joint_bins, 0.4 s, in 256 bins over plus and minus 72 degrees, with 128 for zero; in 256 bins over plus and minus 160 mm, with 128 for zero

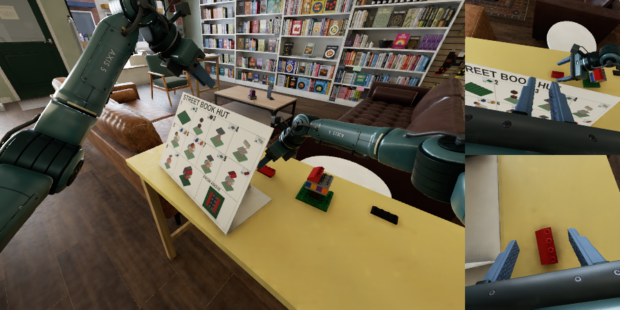R joints 92 20 -107 51 -64 48 -26, 690 -109 55, 36 41 -84, 75 -66 0, 77. L joints 87 16 -36 67 -114 91 -7, 640 84 341, 50 -50 -71, -72 -70 -1, 22. Torso joints 265. Base. Camera 118 2 453, 84 2 -55, 3 -100 0

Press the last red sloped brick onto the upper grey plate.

124 128 128 127 127 125 126 113 128 128 128 128 128 128 128 52 128 128 128 128
